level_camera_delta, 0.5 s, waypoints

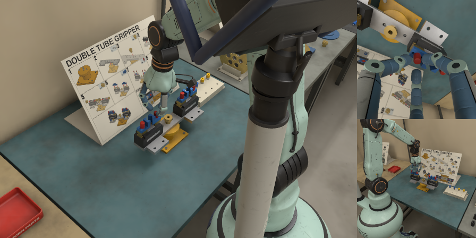R -7 712 794, -6 100 -3, -63 -6 -77, 21, tips 0 -18 147, 17 9 147, -16 9 147. Base. Camera 889, 6 69 72, 100 -8 0

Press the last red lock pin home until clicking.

R499495499500500500487t500507500i493496500m506497500 B500500500
